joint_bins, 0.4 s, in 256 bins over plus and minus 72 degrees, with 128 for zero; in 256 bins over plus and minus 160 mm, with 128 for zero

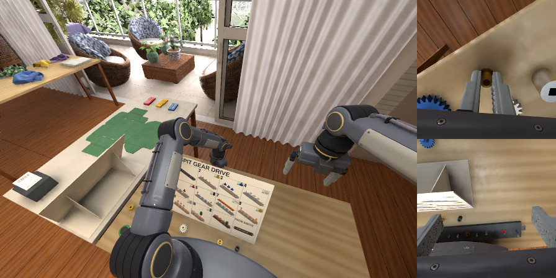R joints -14 13 5 97 -21 78 25, 412 -170 1159, 0 0 -100, 0 -100 0, 110. L joints 5 69 8 70 -39 47 -9, 580 168 798, -1 0 -100, -59 -81 0, 13. Torso joints 582. Base. Camera 50 28 1598, 66 25 -71, 35 -94 0

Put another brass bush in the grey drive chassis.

128 128 128 128 128 128 128 255 126 116 130 134 131 135 127 0 128 128 128 128
